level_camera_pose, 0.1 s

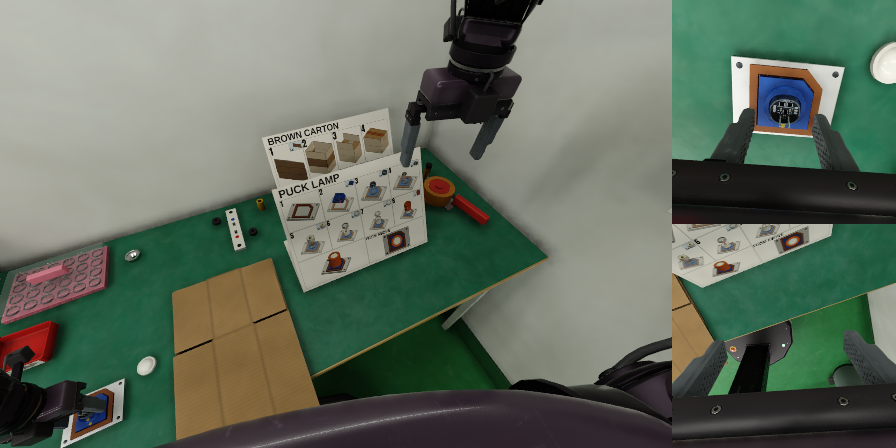R 170 253 348, 0 100 0, 99 0 16, 110. L -509 645 32, 0 100 0, 91 0 42, 54. Base. Camera 691, 0 78 63, 100 0 0
R542563337500600500599500516110 L373661258500600500591500542054 B500500500

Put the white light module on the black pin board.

L373659258500600500591500541054
